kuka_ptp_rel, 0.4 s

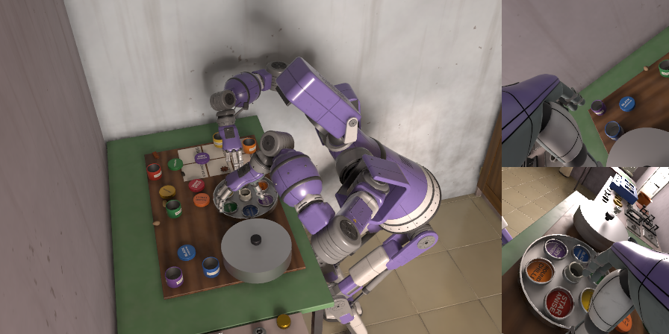R joints 117 73 -76 115 120 -74 -52, 417 -211 110, 0 0 -100, -2 100 0, 83, tips 15 -3 125, 24 95 126, 6 95 125, -10 40 66. L joints 151 55 -76 122 89 -98 66, 452 168 296, 0 0 -100, -100 0 0, 96, tips 15 12 123, 21 -106 124, 4 -106 125, -13 -107 122. Torso joints 326. Base. Camera 572 1262 1396, -10 -74 -67, -98 18 -5

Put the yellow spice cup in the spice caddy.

R: PTP_REL {A1 -1.62, A2 8.51, A3 1.06, A4 -0.59, A5 -2.16, A6 3.92, A7 5.63}
R: GRIP(83.2)
